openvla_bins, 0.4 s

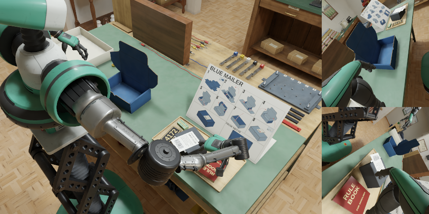R 216 199 1094, 20 49 85, -77 -45 45, 96, tips 15 -13 123, 24 106 124, 6 106 126, -10 40 66, -21 39 59. L -459 -265 1407, 0 70 71, -100 -3 3, 96, tips 15 12 123, 24 -106 124, 6 -106 125, -10 -40 66, -22 -39 60. Base. Camera 1847, 0 -71 -71

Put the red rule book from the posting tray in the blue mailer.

132 161 161 128 127 127 255 128 128 128 128 128 128 128 128 128 128 128 128 128 128 128 128 128 128 128 128 128 255 128 128 128 128 128 128 128 128 128 128 128 128 128 128 128 128 128 128
